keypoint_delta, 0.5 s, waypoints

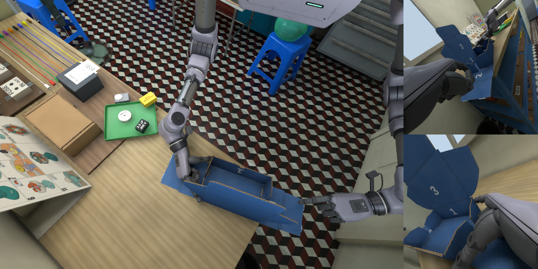R 58 672 165, 85 42 -32, -35 -1 -94, 96, tips 16 -32 114, 28 126 113, 5 40 64, -11 38 58, -27 36 56. L 414 652 77, -36 93 -4, 93 37 8, 0, tips 33 -78 94, 26 -110 121, 5 -40 64, -11 -37 59, -27 -36 55. Base. Camera 1506, 5 89 45, 100 -6 0

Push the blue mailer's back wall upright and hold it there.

R501503500500497502502498502t499501501i501511491m500500500r500500500l499502500 L572543487461483485465477482t500500500i500500500m500500500r500500500l500500500 B500500500
